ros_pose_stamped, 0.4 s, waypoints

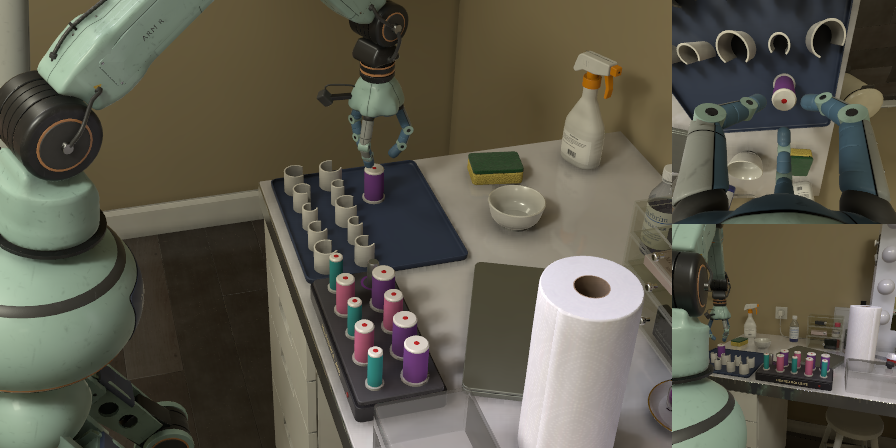R 500 230 103, 0 -1 -100, 55 83 -1, 46, tips 0 -31 146, 26 15 146, -27 16 147. Base. Camera 88 -1325 1101, 17 79 -58, 98 -22 0
pose: {position: {x: 0.5000, y: 0.2300, z: 0.1028}, orientation: {x: -0.288, y: -0.958, z: 0.003, w: 0.001}}
gripper: {position: 0.0458}
thumb: {thumb_x: 0.0000, thumb_y: -0.0312, thumb_z: 0.1462}
index: {index_x: 0.0263, index_y: 0.0153, index_z: 0.1464}
middle: {middle_x: -0.0269, middle_y: 0.0156, middle_z: 0.1467}
base: {forward: 0.0000, left: 0.0000, turn_left: 0.000}

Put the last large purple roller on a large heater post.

pose: {position: {x: 0.4998, y: 0.2300, z: 0.0640}, orientation: {x: -0.288, y: -0.958, z: 0.003, w: 0.001}}
gripper: {position: 0.0405}
thumb: {thumb_x: 0.0000, thumb_y: -0.0272, thumb_z: 0.1462}
index: {index_x: 0.0223, index_y: 0.0133, index_z: 0.1464}
middle: {middle_x: -0.0229, middle_y: 0.0126, middle_z: 0.1467}
base: {forward: -0.0001, left: 0.0000, turn_left: 0.000}
